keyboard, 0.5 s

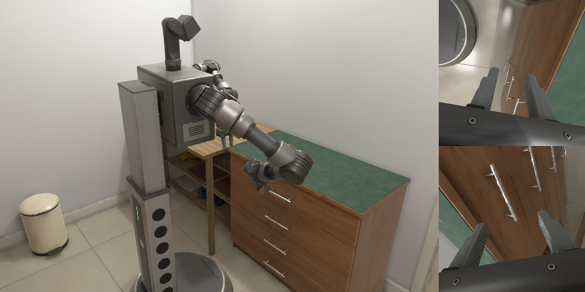R 219 887 1463, 39 76 51, -69 61 -38, 70. L 34 780 1724, 9 99 8, 77 -11 62, 37. Base. Camera 1670, -1 41 91, 100 2 0

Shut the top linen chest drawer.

esc
